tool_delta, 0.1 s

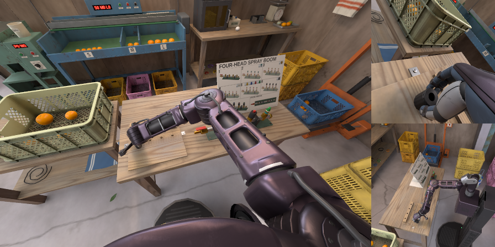R -238 539 297, 0 100 0, -68 0 73, 26, tips 13 19 105, 20 57 106, 5 57 105, -8 34 55, -18 33 50. Base. Head -9 52. Camera 569, 0 79 61, 100 0 0

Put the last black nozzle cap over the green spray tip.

R500500496500500500483t501514496i499494498m500496498r500500498l501500499 B500500500
